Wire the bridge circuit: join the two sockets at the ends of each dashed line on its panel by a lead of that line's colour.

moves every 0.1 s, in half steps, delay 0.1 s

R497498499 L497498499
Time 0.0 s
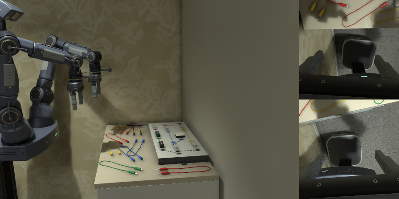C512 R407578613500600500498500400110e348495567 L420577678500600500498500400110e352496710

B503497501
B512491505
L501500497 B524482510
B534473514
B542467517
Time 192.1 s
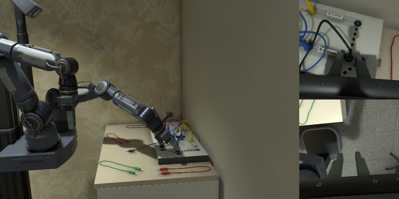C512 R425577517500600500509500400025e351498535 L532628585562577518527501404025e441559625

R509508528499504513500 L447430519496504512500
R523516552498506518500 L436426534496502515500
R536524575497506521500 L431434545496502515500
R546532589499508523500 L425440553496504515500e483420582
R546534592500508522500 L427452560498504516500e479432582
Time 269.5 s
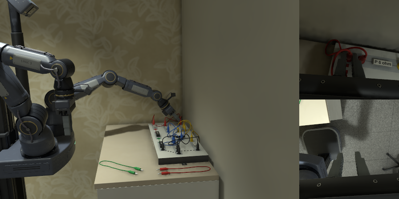C512 R426578500500600500508500400024e351500513 L546627704564576512518500402011e438552681

L491522497
L491526497
L492530496
L492534496498500508500
L491532497
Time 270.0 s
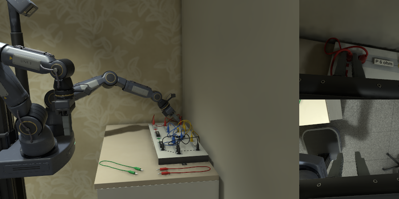C512 R426578500500600500508500400024e351499513 L546629704564576512518500402011e439553682

L488536496497500509500
L488540496496500512500
L487544495
L501500502500500500500
hold
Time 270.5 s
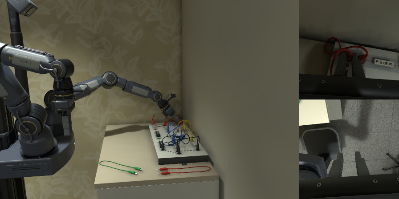C512 R426578499501600500508500400024e351499513 L546629704564576512519500402011e439554681

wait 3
L499498503
L499496503
hold
hold
L499496503502500499514
hold
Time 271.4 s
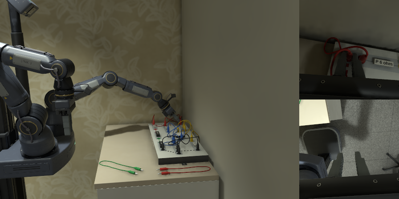C512 R426578500500600500508500400024e351500513 L546629704563576512518500402011e439553681

hold
hold
hold
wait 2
L499496498
L491484497498500501500
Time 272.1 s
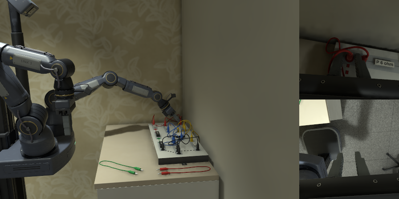C512 R426578500500600500508500400024e351500513 L547629704564576512519500402025e439553681

L478462496499500506500
R498500501498496501500 L458440492498502511500
R501502502494488502500 L438424487497502514500
R506504505489478502500 L419420485497502517500
R513508513485470503500 L410426482496504519500
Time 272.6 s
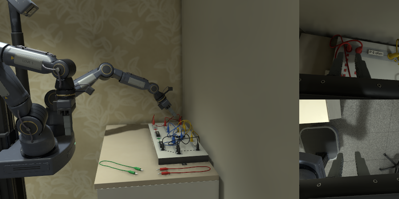C512 R427578500499600497514497401024e352499512 L537616702557581510518500402025e433540682

R520512518483466504500 L404436480496504519500
R526516524485466506500 L400444478496502519500
R530518526483466504500 L395450477498502518500
R529520529483466504500 L392456477498504518500
R530520530483466504500 L392460477498504518500
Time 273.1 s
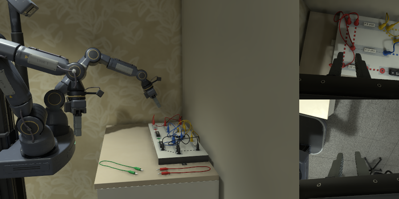C512 R434582506498598482544484411024e360498511 L511600696544590507515500401025e416518681

R533520531483466504500 L389464476496502519500
R534522532485466503500 L387468476496502519500
R535524534486466505500 L385468474498502518500
R535524534485466506500 L385470474498502518500
R537524533483466504500 L388472475496502519500
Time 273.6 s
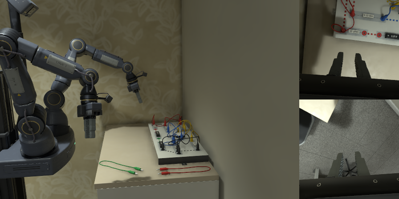C512 R443588514502595468570476432024e374496513 L482591690530595504513500401025e396504678

R538526535483466504500 L387472476496502519500
R535526534483466504500 L388472475498504518500
R536526536485466503500 L388470475499504520500
R536528536485466503500 L385468474497504521500
R538528535483466504500 L397470476498502518500
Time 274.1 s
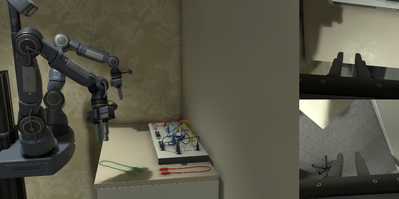C512 R453596524510589455588471462024e392495518 L453583683513599502510501401025e375497674

R538528535483466504500 L413472479498502516500
R536528536485466503500 L435476486497502514500
R536530536483466504500 L453480491498502511500
R535530534485466506500 L474488494
R535530534485466506500 L488494496499500503500
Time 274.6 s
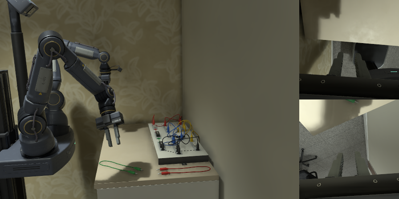C512 R464604534522582447596472496024e409498528 L435577679502600500508500400025e360495671

R535530534485466503500
R535532534485466503500
R534534532483466504500
R531534532483466504500
R529534529483466504500
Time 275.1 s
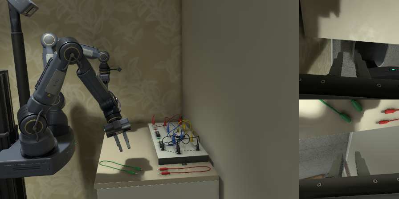C512 R473613543536575444593478530024e422504539 L434577679501600500509500400025e359495670

R529536529483464504500
R526538528485464506500
R525538526485466506500
R522538521485466503500
R518538519485466503500
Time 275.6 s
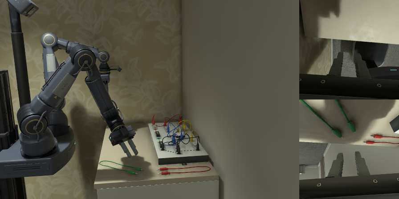C512 R481623550550569447579489560024e432512550 L434577679501600500509500400025e359495670

R513536515486468505500
R508530509488474503500
R502524503489480502500
R499516503494486502500
R498508501498492501500
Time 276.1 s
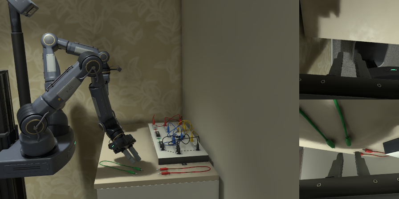C512 R484631554560565453562500578024e438519557 L434577679501600500509500400025e359495670

hold
hold
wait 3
R498498497
hold
hold
